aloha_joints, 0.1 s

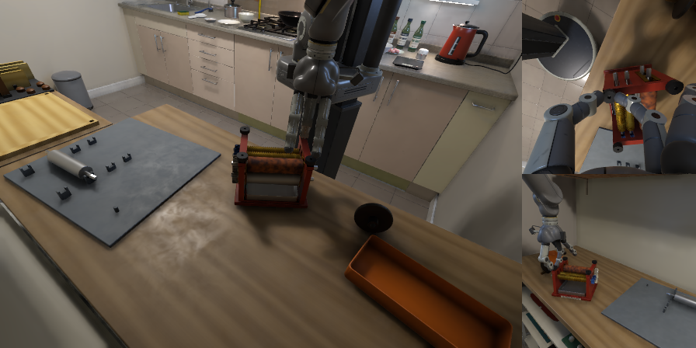R joints -72 8 -26 130 -7 49 -17, 321 280 164, 0 0 -100, 70 71 0, 16, tips 0 -20 175, 30 123 158, 0 19 178, -30 126 155. Torso joints 792. Base. Camera 745 682 480, -45 -62 -65, -84 54 7
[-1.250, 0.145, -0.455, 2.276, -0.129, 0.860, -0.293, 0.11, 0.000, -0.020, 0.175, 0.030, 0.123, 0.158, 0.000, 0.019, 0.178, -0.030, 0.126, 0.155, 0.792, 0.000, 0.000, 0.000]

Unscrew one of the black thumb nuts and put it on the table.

[-1.198, 0.140, -0.399, 2.272, -0.146, 0.865, -0.655, 0.01, 0.000, 0.007, 0.162, 0.030, 0.125, 0.157, 0.000, -0.023, 0.154, -0.030, 0.126, 0.155, 0.792, 0.000, 0.000, 0.000]
